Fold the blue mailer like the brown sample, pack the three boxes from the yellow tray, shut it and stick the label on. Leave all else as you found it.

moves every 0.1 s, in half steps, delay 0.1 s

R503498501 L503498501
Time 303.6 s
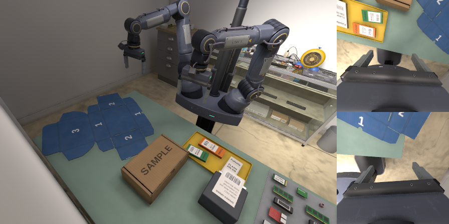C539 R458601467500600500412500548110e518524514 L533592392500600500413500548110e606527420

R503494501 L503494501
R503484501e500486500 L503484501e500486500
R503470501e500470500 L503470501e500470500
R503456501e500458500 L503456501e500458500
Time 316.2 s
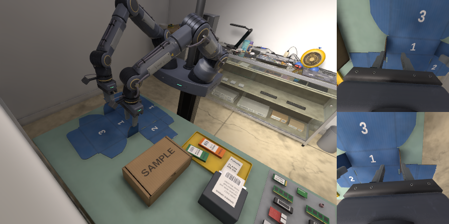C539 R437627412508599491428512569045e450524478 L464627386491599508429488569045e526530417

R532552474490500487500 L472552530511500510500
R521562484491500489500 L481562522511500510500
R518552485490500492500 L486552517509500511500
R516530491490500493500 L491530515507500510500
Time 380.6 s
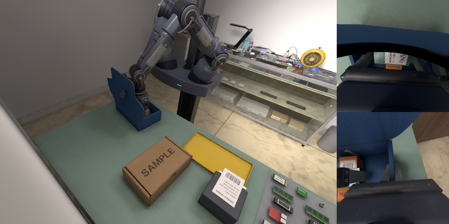C539 R446641434456580459432500573009e501522465 L472635413501600499431501573110e520517437

L501486502502500499460e526500466
L500500500500500500460e526510455
L500500500500500500473e526512455
Le528514455
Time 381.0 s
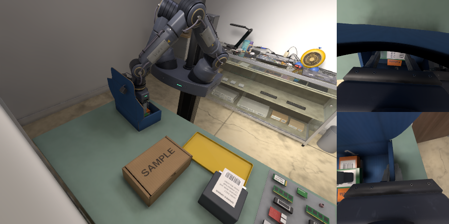C539 R446641434456580459432500573009e501522465 L472632413501600500432501573050e525518429

Le528518455
L506482493500500500460e535508462
L517448479501500502460e549482478
L532430459504500505464e566468481
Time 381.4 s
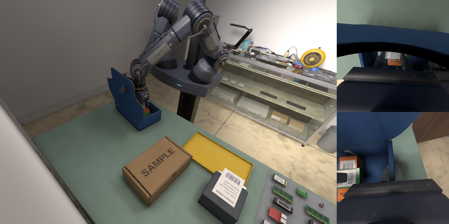C539 R446641434456580459432500573009e502522465 L473629412501600500432501573029e533519421

L547446439510500508500e578478469
L557472426514500511500e581498457
L560482420515500513500
L561482417516500515500
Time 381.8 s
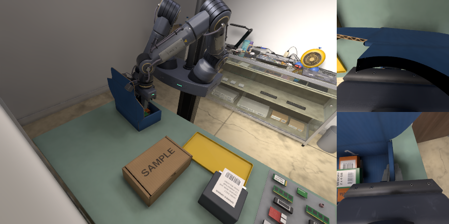C539 R446641434456580459432500573009e501522465 L483619399494600507432491573000e549517414

L560482418516500515500
L546484418515500513500
L515486416515500513500
L476490419516500515500
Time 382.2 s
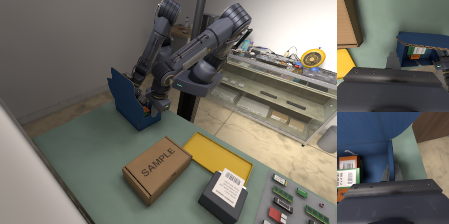C539 R446641434456580459432500573009e501523465 L494616381484597518434476571000e561522406

L441494437515500513500
L422494469511498510500
L431496522505500506500
L455498551498500505500
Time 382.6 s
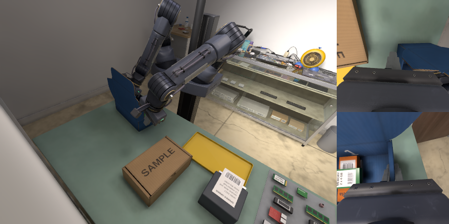C539 R446641434456580459432500573009e502522465 L482615370476593527436464567000e553533401

L496498550493498508500
L524498538488496512500
L532498536486496513500
L524498544482496513500
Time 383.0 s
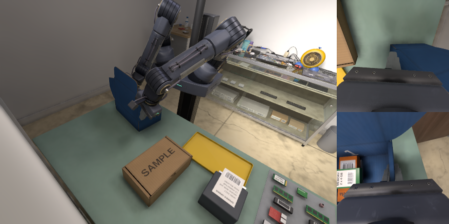C539 R446641434456580459431500573009e501522465 L482615380469593521437463569000e561524405

L512498556477496513500
L498498563472494511500
L483498560469494510500
L474498554466494507500
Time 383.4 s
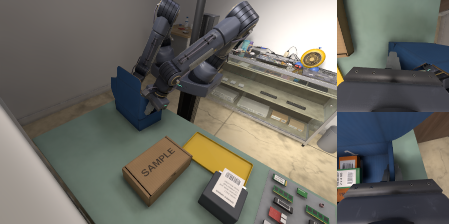C539 R446641433457580458431500572009e500522465 L484615390461592503437471572000e563512414

L467500543462494504500
L458500534463494501500e403456592
L451500529468494501500
L449498514472494502500
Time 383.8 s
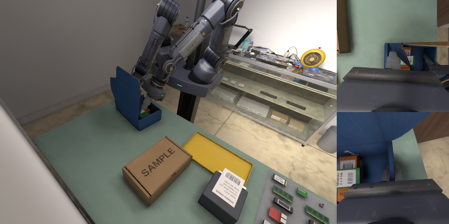C539 R446641434457580459431500573009e501522465 L477615397459588478434488574000e546503432

L452498502475496503500
L455496494478498501500
L465496492485498500500
L476496491492498501500
